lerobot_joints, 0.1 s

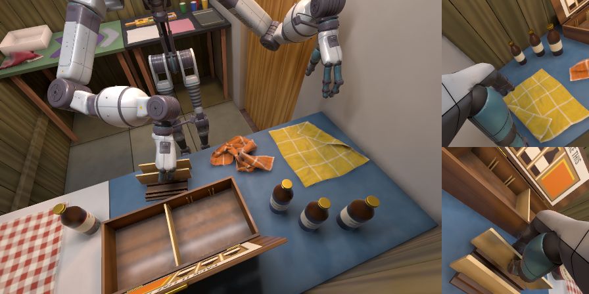R joints 60 28 -63 100 13 -95 55, 710 -93 69, -3 -30 -95, 100 -10 0, 1, tips 21 45 153, 30 66 155, 5 67 154. L joints 19 45 22 115 50 -91 4, 569 540 242, 0 0 -100, -100 0 0, 119, tips 21 13 152, 30 -130 154, 6 -130 154. Torso joints 539. Base. Camera 1138 54 717, -61 10 -79, 23 97 -6
{"right_j1.pos": 60.2, "right_j2.pos": 27.6, "right_j3.pos": -63.4, "right_j4.pos": 100.4, "right_j5.pos": 12.5, "right_j6.pos": -95.4, "right_j7.pos": 55.4, "right_grip.pos": 1, "right_thumb_x.pos": 21.4, "right_thumb_y.pos": 45.4, "right_thumb_z.pos": 153.2, "right_index_x.pos": 30.5, "right_index_y.pos": 66.3, "right_index_z.pos": 155.2, "right_middle_x.pos": 5.4, "right_middle_y.pos": 67.1, "right_middle_z.pos": 153.7, "left_j1.pos": 18.6, "left_j2.pos": 45.5, "left_j3.pos": 22.3, "left_j4.pos": 115.2, "left_j5.pos": 49.6, "left_j6.pos": -91.0, "left_j7.pos": 3.6, "left_grip.pos": 100, "left_thumb_x.pos": 21.4, "left_thumb_y.pos": 13.5, "left_thumb_z.pos": 151.9, "left_index_x.pos": 30.0, "left_index_y.pos": -129.6, "left_index_z.pos": 153.6, "left_middle_x.pos": 5.8, "left_middle_y.pos": -130.1, "left_middle_z.pos": 154.5, "t1.pos": 538.7, "forward.pos": 0.0, "left.pos": 0.0, "turn_left.pos": 0.0}

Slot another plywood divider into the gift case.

{"right_j1.pos": 62.6, "right_j2.pos": 27.9, "right_j3.pos": -62.5, "right_j4.pos": 102.6, "right_j5.pos": 14.9, "right_j6.pos": -98.6, "right_j7.pos": 54.5, "right_grip.pos": 0, "right_thumb_x.pos": 22.5, "right_thumb_y.pos": 60.5, "right_thumb_z.pos": 148.2, "right_index_x.pos": 29.6, "right_index_y.pos": 54.3, "right_index_z.pos": 150.3, "right_middle_x.pos": 5.7, "right_middle_y.pos": 63.2, "right_middle_z.pos": 151.7, "left_j1.pos": 18.5, "left_j2.pos": 45.5, "left_j3.pos": 22.3, "left_j4.pos": 115.2, "left_j5.pos": 49.5, "left_j6.pos": -91.0, "left_j7.pos": 3.6, "left_grip.pos": 100, "left_thumb_x.pos": 21.4, "left_thumb_y.pos": 13.5, "left_thumb_z.pos": 151.9, "left_index_x.pos": 30.0, "left_index_y.pos": -129.6, "left_index_z.pos": 153.6, "left_middle_x.pos": 5.8, "left_middle_y.pos": -130.1, "left_middle_z.pos": 154.5, "t1.pos": 539.1, "forward.pos": 0.0, "left.pos": 0.0, "turn_left.pos": 0.0}
